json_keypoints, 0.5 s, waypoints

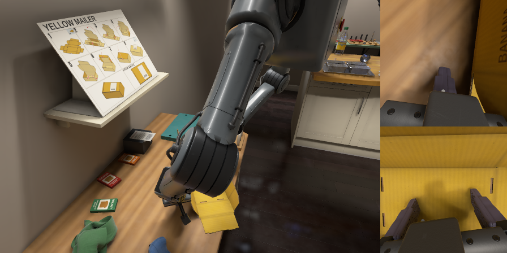R 249 88 839, 22 30 -93, 81 -58 0, 94. L 255 276 860, 28 -43 -86, -73 -68 10, 0. Base. Camera -139 789 1569, 47 -72 -51, -84 -55 0
{"right": {"points": [222.3, 51.0, 950.3, 202.4, 120.7, 839.0, 294.9, 54.3, 839.1]}, "left": {"points": [220.7, 328.2, 962.6, 247.6, 269.4, 861.0, 262.1, 283.0, 858.9]}, "base": [0.0, 0.0, 0.000]}

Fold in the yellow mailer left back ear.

{"right": {"points": [222.4, 50.5, 944.3, 203.0, 120.0, 832.8, 295.4, 53.3, 833.4]}, "left": {"points": [156.7, 330.6, 951.3, 203.2, 282.9, 851.0, 217.6, 296.6, 853.1]}}
